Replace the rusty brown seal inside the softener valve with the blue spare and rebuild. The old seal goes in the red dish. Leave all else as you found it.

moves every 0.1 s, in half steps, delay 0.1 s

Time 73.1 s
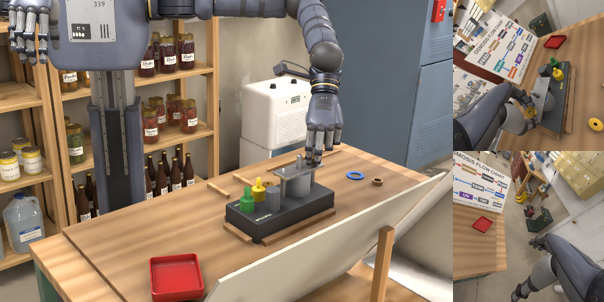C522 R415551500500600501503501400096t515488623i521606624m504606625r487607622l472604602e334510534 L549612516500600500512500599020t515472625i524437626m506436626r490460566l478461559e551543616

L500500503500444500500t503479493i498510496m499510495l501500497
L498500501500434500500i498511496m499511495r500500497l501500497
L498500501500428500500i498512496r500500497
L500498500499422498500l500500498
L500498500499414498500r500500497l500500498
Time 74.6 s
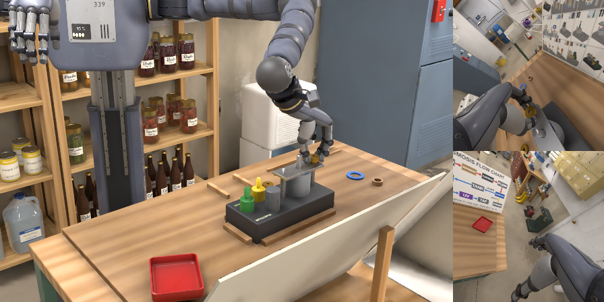C522 R415551500499600501503501400096t515488623i521606624m504606625r487607622l472604602e334510534 L549612515500600499426500432017t515470624i524438626m506437625r490458556l478459551e541540572

L498498501500436500500e485504469
L498498501501466502500
L498498501500480500500
L498498501500482500500
L498498501500482500500
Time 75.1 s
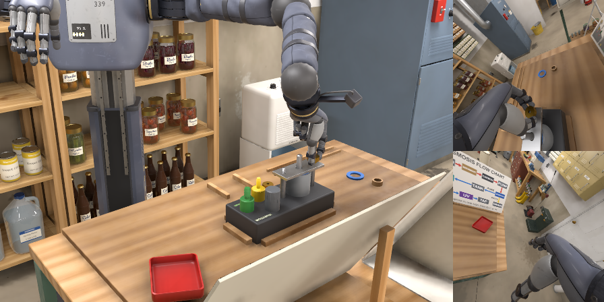C522 R415551500499600501504501400096t515488623i521606624m504606625r487607622l472604602e334510534 L549612515500600500464500407017t515470624i524438626m506437625r490458556l478458551e538542567

L498498501500482500500
L498498501500482500500
L498498501500480500500
L496500501500482500500e495488491
Re500500500 L496500501500482500500e486460480
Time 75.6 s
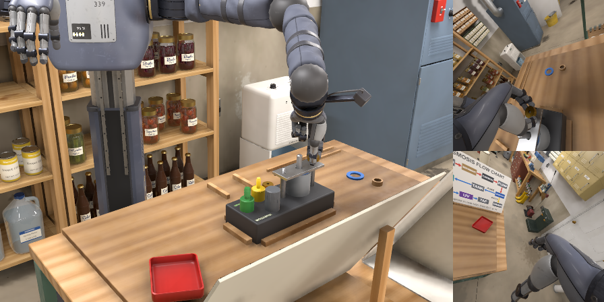C522 R415551500499600501503501400096t515488623i521606624m504606625r487607622l472604602e334510534 L549613515500600501482501402017t515470624i524438626m506437625r490458556l478458551e536542564

L498498501500486500500e485458481
hold
L498498501498498501500
hold
Lt501481494m500508497r500499500
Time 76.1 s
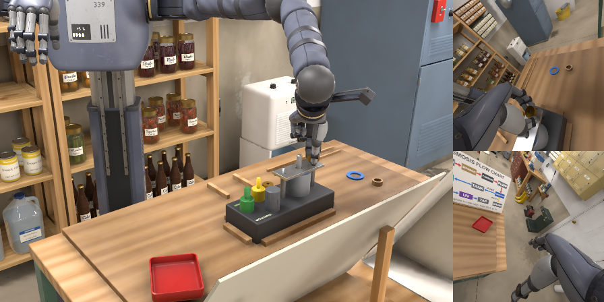C522 R415551500500600501503501400096t515488623i521606624m504606625r487607622l472604602e334510534 L549612515500600500491500400017t516470624i524438626m506438625r490458556l478458551e535537562

L498498501499504498500t501491498i499506499m500504499
L498498501499506498500t501500500i500499500m500499500r500501500
L498498501500510500500t500502500i500498500m500499500r500501500
L500500500500516500500t500502500i500497500m500497500
L500500500500540500500t499503500i500497500m500497500
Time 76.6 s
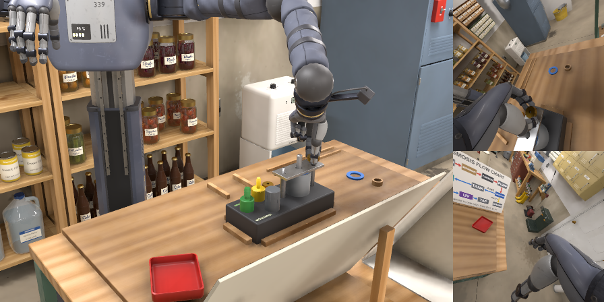C522 R415551500500600501503501400096t515488623i521606624m504606625r487607622l472604602e334510534 L548612515500600500485500401021t516472625i524436626m506436625r490458556l478458551e535536563

L500500500500576500500e514478524
L500500503500598500500t500501500
L498498501500606500500i500498500m500499500r500501502l500501501e533496553
L500500503500606500500t499500500r500501506l501502505e538512567
L500500500500604500500r500501505l500501504e540522578
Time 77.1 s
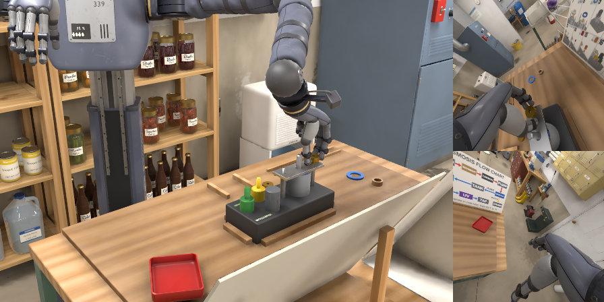C522 R415551500500600501503501400096t515488623i521606624m504606625r487607622l472604602e334510534 L548612515500600500420500440026t516474624i524432626m506433625r490459557l478459551e542534575

L500500500500604500500i499500500l500501503
L501498502499606498500r500500502l501502503
L498500501499606498500r500500502
L498500501500606500500r500500502l501501503
L501500502500606500500r500500502
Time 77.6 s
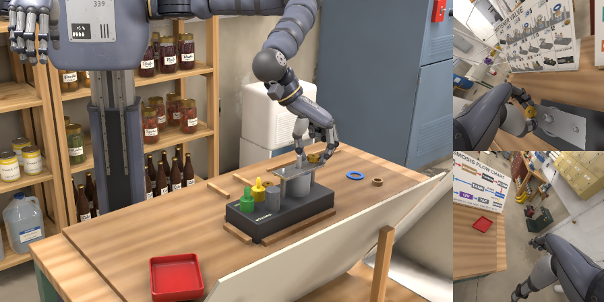C522 R415551500500600501504501400096t515488623i521606624m504606625r487607622l472604602e334510534 L548612516500600500405500532027t515474625i523432626m506433625r490459563l479462557e550540599

L503500500500606500500r500500502
L501500502498598501500r500500502l500499501
L501500502498584501500
L503500500498576501500
L502500499501572502500
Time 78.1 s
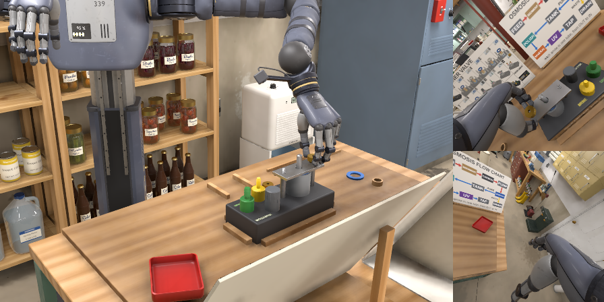C522 R415551500500600501503501400096t515488623i521606624m504606625r487607622l472604602e334510534 L548612516501600500465500594027t515474625i523432626m506432625r490459565l478461559e551544617

L503500500500570500500
L502500499500568500500
L502500499498550501500
hold
L498500501500506500500
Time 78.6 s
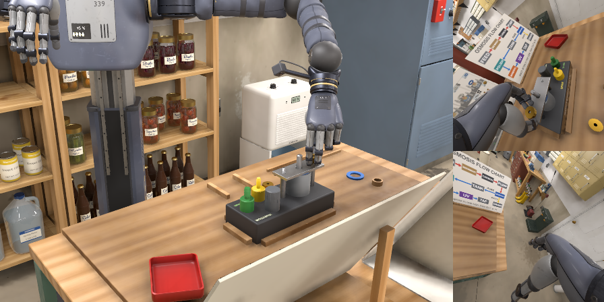C522 R415551500500600501503501400096t515488623i521606624m504606625r487607622l472604602e334510534 L549612516500600500518500598027t515474625i523432626m506432625r490459566l478461559e551543615

hold
Lt500498500i500503500m500501500
L500500500500498500500t500494500i500507500m500505500
L500500500500494500500
L501498502500490500500t500495500i500507499m500505500
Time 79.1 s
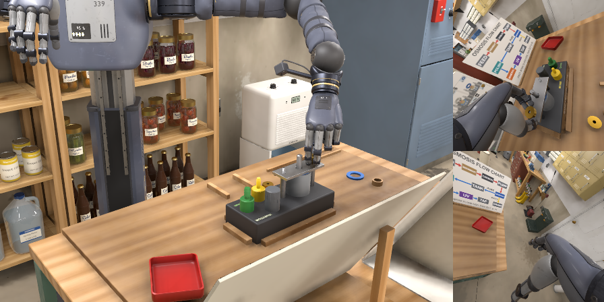C522 R415551500500600501503501400096t515488623i521606624m504606625r487607622l472604602e334510534 L549612516500600500518500598021t515472625i524436626m506435626r490459566l478461559e551543615

L501498502500486500500t500495499i500504499m500502499
L500500503500470500500t501487496i499507497m500505497r500500498l501500498
L500500503502450499500t502480493i498511496m500509496r500500497
L498500501500438500500t503480493i498511496m500510496l501500497
L500500500500430500500t503482494i498512496r500500497
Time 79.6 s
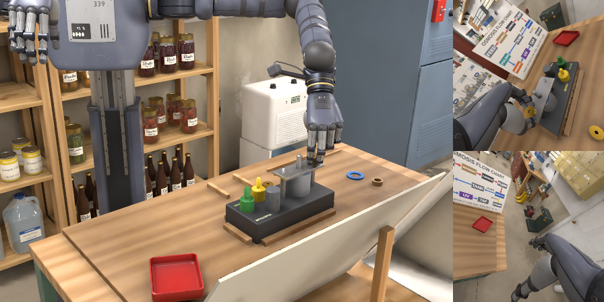C522 R415551500500600501503501400096t515488623i521606624m504606625r487607622l472604602e334510534 L548612516500600501489499599017t514469624i524437626m506436625r490459563l479461557e551543617

L500498500499424498500r500500497l501500498
L500498500499418498500l500500498
L500498500500410500500t504482494r500500497l500500498
L500498500500400500500
Re500500500 L500498500500394500500r500499497l500499498e492482404
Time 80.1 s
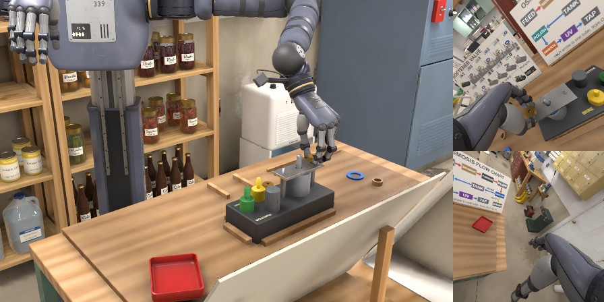C522 R415551500500600501503501400096t515488623i521606624m504606625r487607622l472604602e334510534 L548612516500600500424500565017t515469624i525437626m506436625r490460560l479461554e551542605

L500498500500392500500
L500498500502392499500
L500498500502394499500m499508496r500499498l500499499e472488405
L500498500500394500500
L501498502500394500500
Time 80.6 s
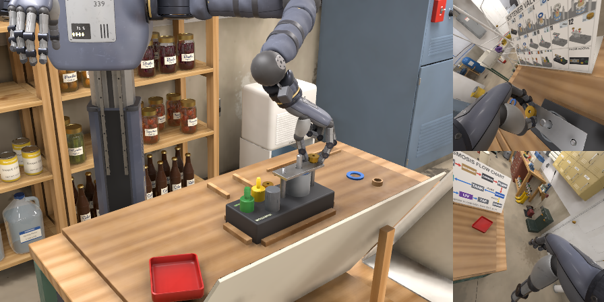C522 R415551500499600501503501400096t515488623i521606624m504606625r487607622l472604602e334510534 L548612515500600500404500473017t515469624i525438626m506437625r490458557l478459552e545538580

L501498502500394500500e468508431
L501498502502396499500
L498498501502422499500
L498498501500456500500
L500498503498476501500
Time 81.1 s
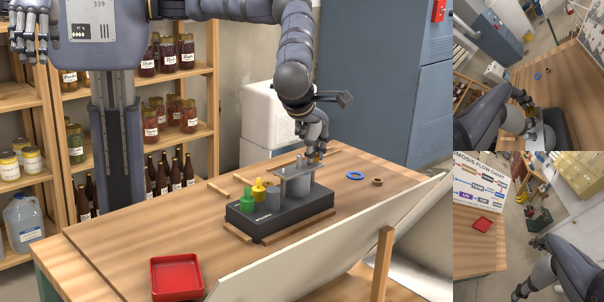C522 R415551500499600501503501400096t515488623i521606624m504606625r487607622l472604602e334510534 L549612515500600501456501410017t515469624i525438625m506437625r490458556l478459552e538541568

L500498503500480500500
L498498501500478500500
L498498501500478500500
L498498501500480500500
L498498501500480500500
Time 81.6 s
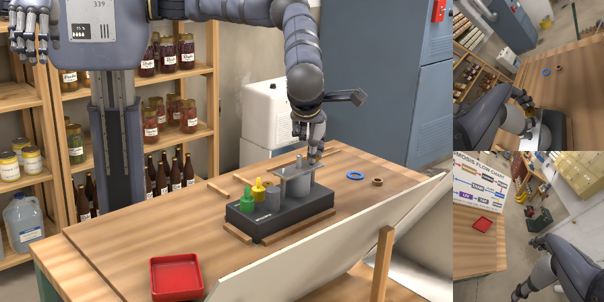C522 R415551500499600501503501400096t515488623i521606624m504606625r487607622l472604602e334510534 L549612515500600500475500403017t516470624i525438625m506437624r490458556l478459552e537542566

Re500500500 L496500501500480500500e490480485
Re500500500 L498498501500480500500e484452477
L501496502500486500500m500507498r499499500l500499499
Le494484492
hold
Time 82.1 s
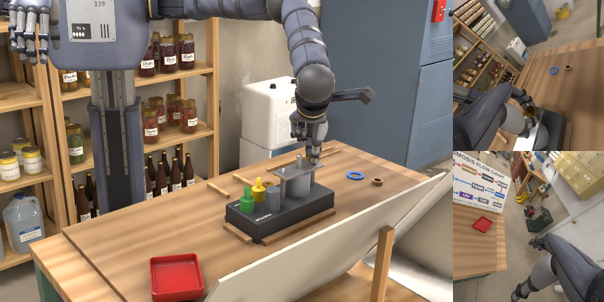C522 R415551500500600501503501400096t515488623i521606624m504606625r487607622l472604602e334510534 L549612515500600500490500400017t516470624i525438625m506437625r490458556l478458551e535536562

hold
L500498503499504498500t502484495i497509497m500506498
L498498501499506498500t501494498i499503499m500502499
L498498501500512500500t500501500i500499500m500499500
L498498501500522500500t500502500i501498500m500498500
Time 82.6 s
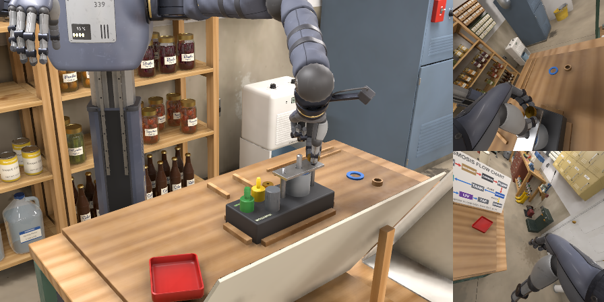C522 R415551500500600501503501400096t515488623i521606624m504606625r487607622l472604602e334510534 L549612515500600500487500401019t516471624i524437626m506437625r490457556l478458551e535536563

L500498500500554500500t500503500i500497500m500497500
L498500501500586500500i500497500m500496500
L498500501500602500500t500502500
L500500503500606500500i500498500m500499500r500501502l501501502e536502561
L501498502500606500500r501503504l500501503
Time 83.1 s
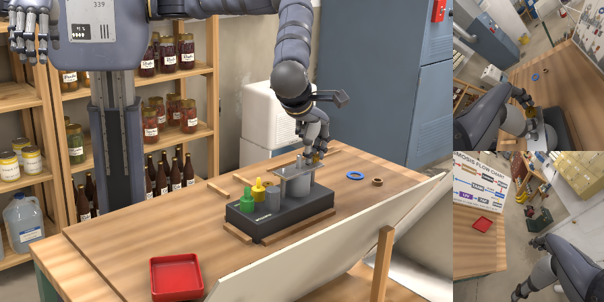C522 R415551500500600501504501400096t515488623i521606624m504606625r487607622l472604602e334510534 L548612516500600500428500430026t516474624i525433626m506432625r490457556l478458551e541533572

L501500502500606500500t499500500i499499500r500502506l501502506e538522580
L500500500500606500500r500501504l500501504
L498500501500604500500l500500503
L497498500500604500500m501500500r500500502l500500502
L500500500500606500500
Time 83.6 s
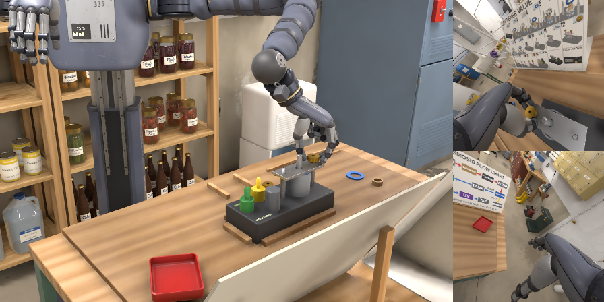C522 R415551500500600501504501400096t515488623i521606624m504606625r487607622l472604602e334510534 L548612516500600501402500520027t515474624i524432626m506433625r490460562l478460557e550539596

L501500502498606501500r500500502
L503500503498604501500r500500502l501500501
L501500502498594501500r500500502
L503500500498582501500
L503500500500574500500r500500501l500501501
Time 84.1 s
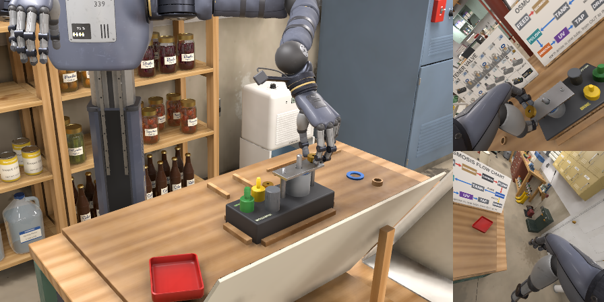C522 R415551500500600501503501400096t515488623i521606624m504606625r487607622l472604602e334510534 L548612516500600501457499590027t515474624i524432626m507432625r490460565l479460559e551544616

L502500499500570500500
L502500499498568501500
L503500500498562501500
L502498499499540498500
hold
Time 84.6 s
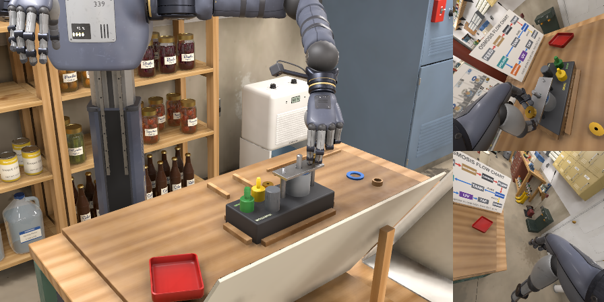C522 R415551500500600501503501400096t515488623i521606624m504606625r487607622l472604602e334510534 L549612516500600500516500599027t515474624i524432626m507432625r490460566l478461559e551543616

hold
L498500501
hold
hold
L500500500501498502500t500495500i500506500m500505500
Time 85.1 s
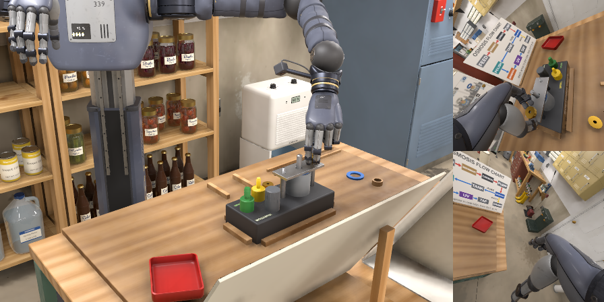C522 R415551500500600501503501400096t515488623i521606624m504606625r487607622l472604602e334510534 L549612516501600500518500598027t515474624i524432626m507432625r490460566l478461559e551543616

L500500500501494502500
L500500500500488500500t500495500i500506500m500505500
L500500503500480500500t500499500i500502500m500501500
L500500503500462500500t501491497i499505498m499503498r500500499l501500499
L500502503500444500500t502484495i499508497m499507497r500500497l501500497
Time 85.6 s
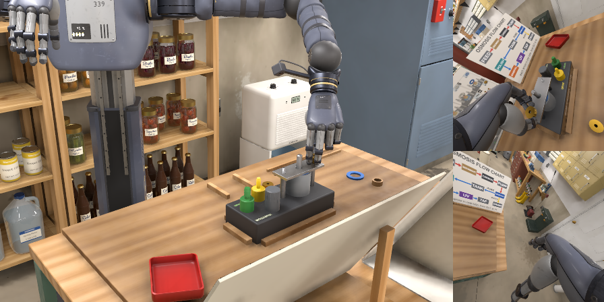C522 R415551500500600501503501400096t515488623i521606624m504606625r487607622l472604602e334510534 L549612516500600500506500600021t514471625i524436626m507435626r490460566l478461559e551544617

L498502501500436500500t503480493i498511496m499510495
L500500500500428500500t503482494m500510496r500500497l501500497
L500498500500422500500r500500497l501499497
L500498500499414498500
L500500500499406498500r500500497l500500498
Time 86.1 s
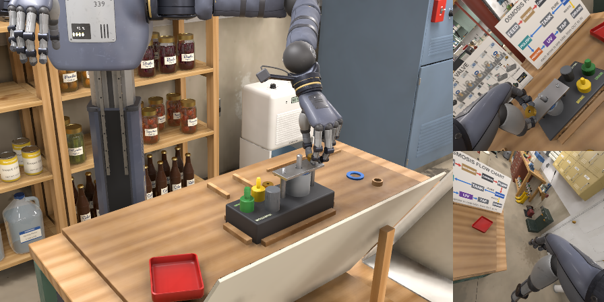C522 R415551500500600501503501400096t515488623i521606624m504606625r487607622l472604602e334510534 L548612516500600500445499584017t515469624i524437625m506436625r490460561l479460555e551543612

L500498500500398500500r500499497l500500498
L502498499500392500500e491488402
L502500499500392500500
Re500502500 L500498500502394499500t502481494r500499498l500499499e475488399
L500498500503394500500
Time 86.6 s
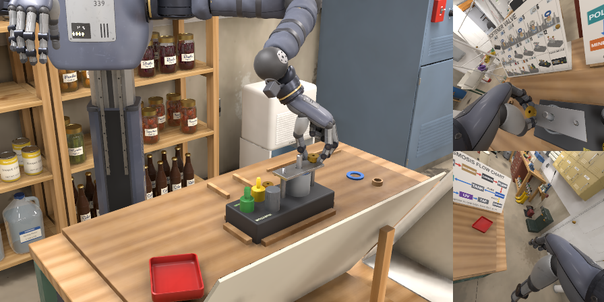C522 R415551500500600501504501400096t515488623i521606624m504606625r487607622l472604602e334510534 L548612516500600499400500505017t515470624i524438625m506437625r490459558l479460553e548540588

L501498502500392500500
L501498502500392500500t503481494r499499499l500499499e467504427
L501498502500394500500
L500498500500406500500
L498498501500438500500
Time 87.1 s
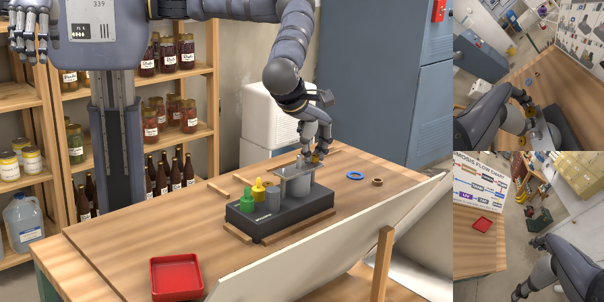C522 R415551500500600501503501400096t515488623i521606624m504606625r487607622l472604602e334510534 L549612515500600500440500420017t514470624i524438625m506437625r490458556l478458551e540542570

L498498501500468500500
L500498503500480500500
L500498503500482500500
L500498500500482500500
L500498500500482500500
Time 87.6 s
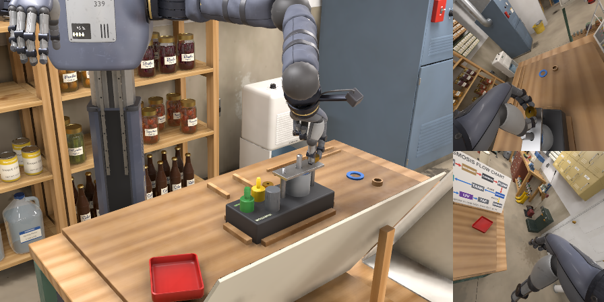C522 R415551500500600501503501400096t515488623i521606624m504606625r487607622l472604602e334510534 L549612515500600500466500406017t515470624i524438625m506437625r490458556l478458551e538543567

L498498501500482500500
L498498501500482500500
L498500501500482500500e495492491
L496502501500482500500e492474483
Re501498502 L498500501500482500500e484454477
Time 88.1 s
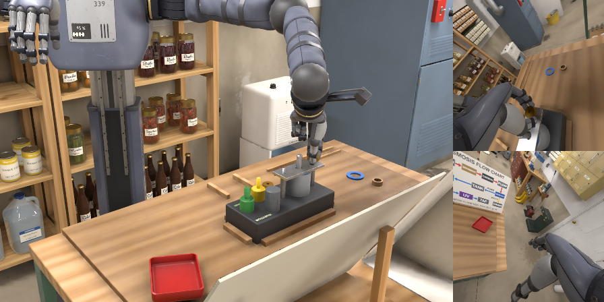C522 R415551500499600501503501400096t515488623i521606624m504606625r487607622l472604602e334510534 L549612515500600500483500401017t515470624i524438625m506437625r490458556l478458551e537541565

L501498502500488500500e486460483
hold
hold
hold
L500498500500502500500t502484496i498508498m500506498r500499499
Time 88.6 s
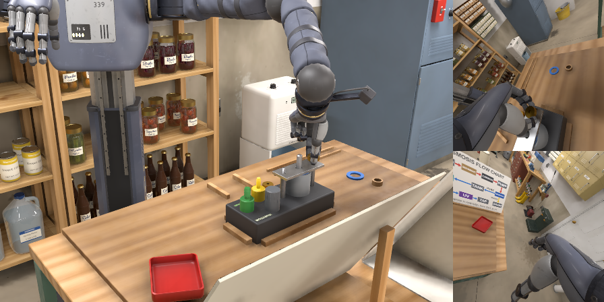C522 R415551500500600501503501400096t515488623i521606624m504606625r487607622l472604602e334510534 L549612515500600500490500401017t515470624i524438625m506437625r490458556l478458551e535536562

L500498500500506500500t501494498i499503499m500502499r500499500
L498498501500512500500t500501500i500499500m500499500r500501500
L498500501500522500500t500502500i500498500m500498500r500501500
L500500500500554500500t500503500i500497500m500497500
L501500502500588500500
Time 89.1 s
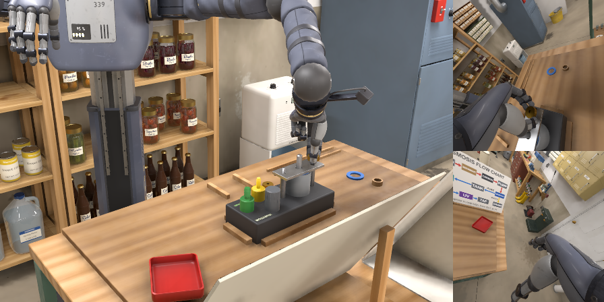C522 R415551500500600501503501400096t515488623i521606624m504606625r487607622l472604602e334510534 L549612515500600500476500403022t515472624i524435626m506435625r490458556l478458551e536535564

L500498503500602500500
L498498501500604500500i500499500r500500501l500500501
L498500501500606500500i500499500m500499500r500502503l501502503e537510568
L498502501500606500500r500501506l501502505
L500500500500606500500i500499500r500501504l500501503e538526592
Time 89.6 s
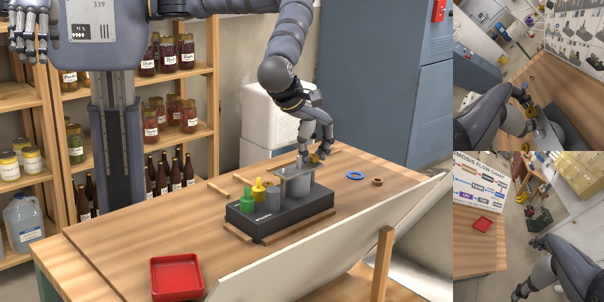C522 R415551500500600501504501400096t515488623i521606624m504606625r487607622l472604602e334510534 L548612516500600500407500463026t515474624i524433626m507433625r490460558l478460553e545535581

L500498500500606500500r500500503l500500502
L501498502499604498500r500500502l500500502
L501500502498604501500r500500502
L501500502498606501500r500500502
L501500502498604501500r500500502l501500502
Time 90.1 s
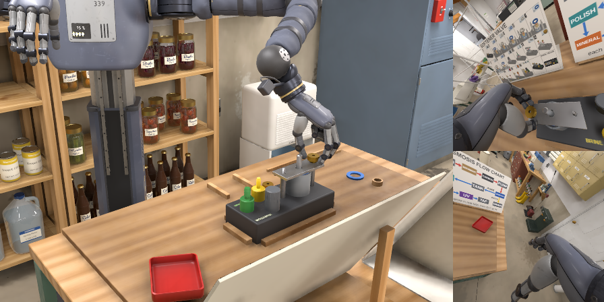C522 R415551500500600501504501400096t515488623i521606624m504606625r487607622l472604602e334509534 L548612516500600501417499556027t515474624i524432626m507432625r490460563l478460557e551541607

L501500502498594501500r500500502
L503500500500582500500r500500502
L502500499500574500500l500500501
L502500499498570501500
L503500500498568501500
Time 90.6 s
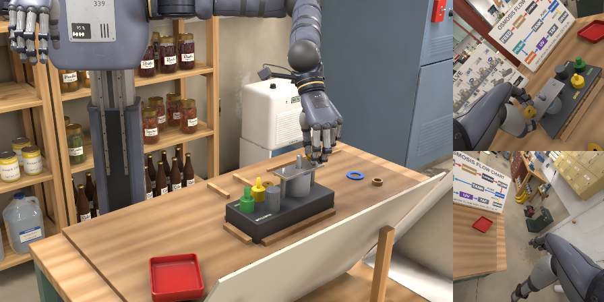C522 R415551500500600501503501400096t515488623i521606624m504606625r487607622l472604602e333509534 L548612516500600501483499598027t515474624i524432626m507432625r490460566l479461559e551543617

L503500500500562500500
L500500500500540500500
hold
hold
hold
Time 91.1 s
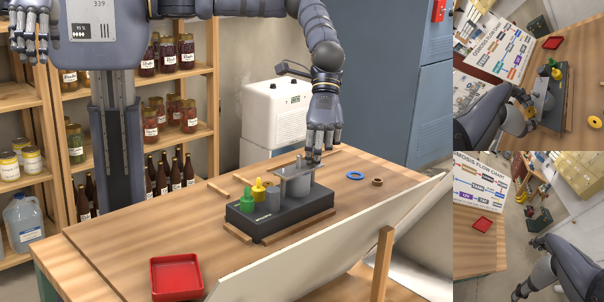C522 R415551500500600501503501400096t515488623i521606624m504606625r487607622l472604602e334509534 L549612516500600500519500598027t515474624i524432626m507432625r490460566l478461559e551543615

L500498500500498500500t500496500i500506500m500504500
L499498498500494500500
L499500498500488500500t500496500i500506500m500505500
L500500500500480500500t499500500i500502499m499500500
L500500503500462500500t501492498i499504499m500503499r500500499l500500499
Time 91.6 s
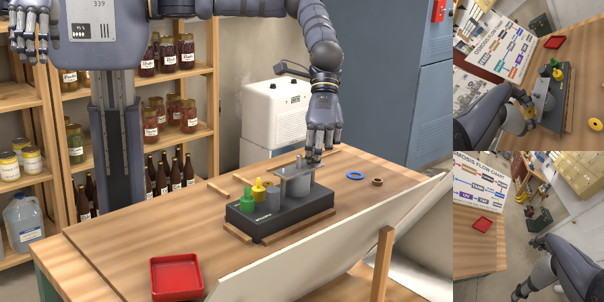C522 R415551500500600501503501400096t515488623i521606624m504606625r487607622l472604602e334509534 L549612516500600500512500599021t515472624i524437626m507436625r490460566l478461559e551543616

L500500503500444500500t502484495i499507497m500506497r500500497l500500497
L500500500500436500500t503486496l501500497
L500500500500428500500t502488497r500500497
L500498500499422498500i498508498r500500497l501499498
L499498498499414498500t503486496i498509498m499507497l501499498
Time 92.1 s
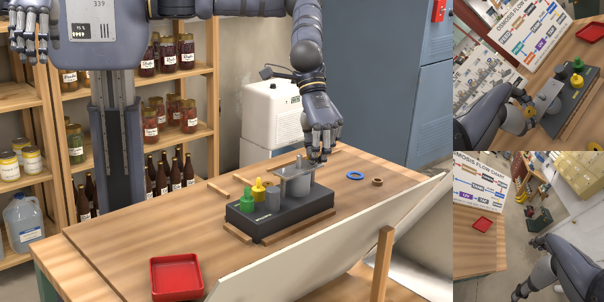C522 R415551500500600501503501400096t515488623i521606624m504606625r487607622l472604602e334509534 L548612516500600500459499591018t515469624i525437625m507436625r490460563l479460556e551543614

L499498498500404500500r500500497l500500498
Re500502500 L500500500500398500500t503485495i498509497r500500497l500500498e495486414
L502500499500394500500t503484495i498510497m500508497l500500498
L502498499500392500500t503483494r500499498l500499498
L500498500502392499500r500499498l500499498
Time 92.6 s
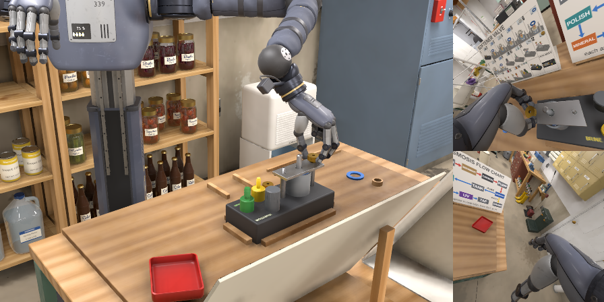C522 R415551500500600501503501400096t515488623i521606624m504606625r487607622l472604602e334510534 L548612516500600499403500524018t515470624i524438625m506437624r490460559l479460553e549539593

L500498500502394499500
L500500500501394502500e468498415
L501498502501392502500r500499499l500499499
L501498502500392500500
L500500500500404500500e474512449
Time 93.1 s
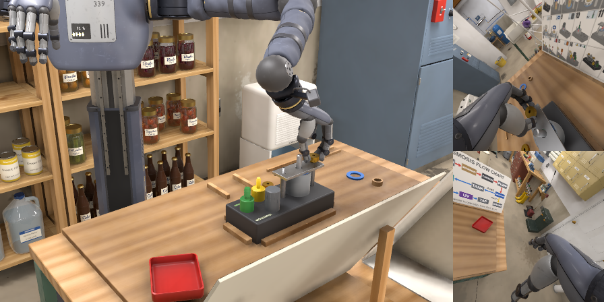C522 R415551500500600501503501400096t515488623i521606624m504606625r487607622l472604602e334509534 L549612515500600500426500432018t515470624i524438626m506437624r490459556l478458551e541540572

L500498500500436500500r499498499
L498498501500466500500
L498498501500478500500
L500498500500480500500
L500498500500480500500
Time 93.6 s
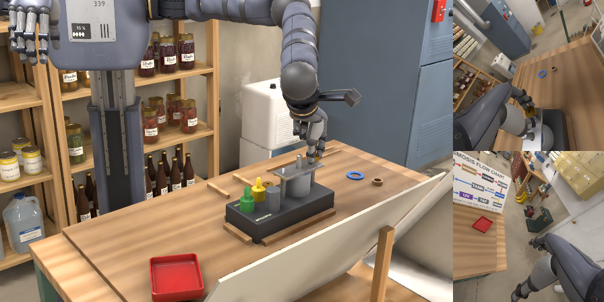C522 R415551500499600501504501400096t515488623i521606624m504606625r487607622l472604602e334509534 L549612515500600500465500406018t515470624i524437626m506437625r490457556l478458551e538542567

L498498501498480501500
L498498501498478501500
L498500501500478500500e495496491
Re500502500 L496502501501480502500e488474482
L498498501500482500500e485458481
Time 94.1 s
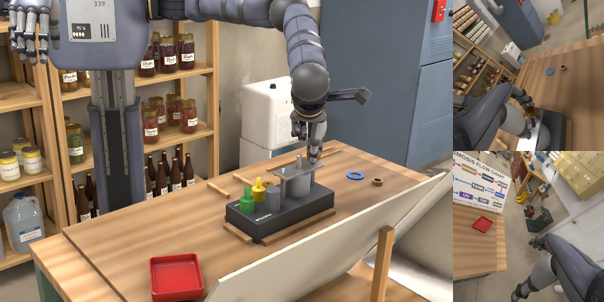C522 R415551500499600501503501400096t515488623i521606624m504606625r487607622l472604602e334510534 L549612515500600500484500401017t516470624i524437626m506437624r490457556l478458551e536540564

hold
L501498502
Lt501483494i498511496
hold
Lt501488497i499507498m500504499
L498498501500502500500t501497500i500501500m500501500
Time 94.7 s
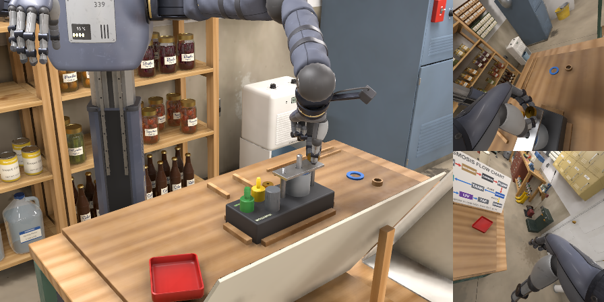C522 R415551500500600501503501400096t515488623i521606624m504606625r487607622l472604602e334510534 L549612515500600500490500401018t515470624i524438625m506437625r490457556l478458551e535537563

L498498501500506500500t500501500i500498500m500499500e499490498
L500498500500514500500t500502500i500497500m500498500
L500500500500528500500t500502500i500497500m500497500
L500500500500560500500
L500500500500590500500t500501500
